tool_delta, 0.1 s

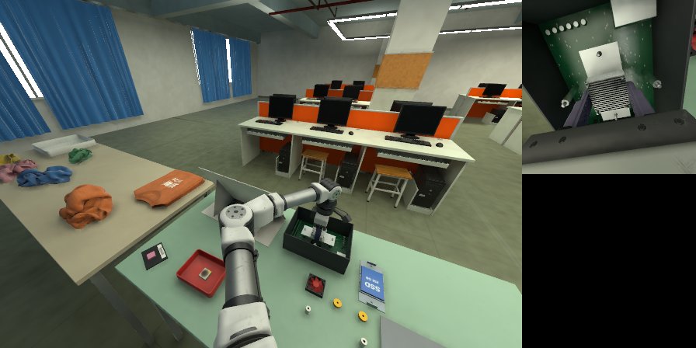R 248 591 515, 0 100 0, -48 0 -88, 55. Base. Camera 668, 0 51 86, 100 0 0

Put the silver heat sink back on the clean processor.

R500500513500500500490 B500500500
